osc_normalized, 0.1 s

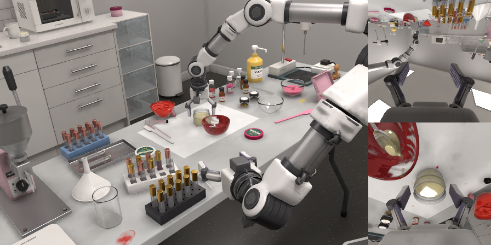R 572 -618 40, -4 -10 -99, 94 -34 -1, 88. L 687 52 238, 8 -99 -14, 100 8 0, 91. Camera 894 770 717, -16 -88 -45, -97 21 -8

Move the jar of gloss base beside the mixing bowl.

[-0.002, 0.001, -0.007, 0.000, 0.000, 0.000, -0.83, 0.000, 0.000, 0.000, 0.000, 0.000, 0.000, -0.89]
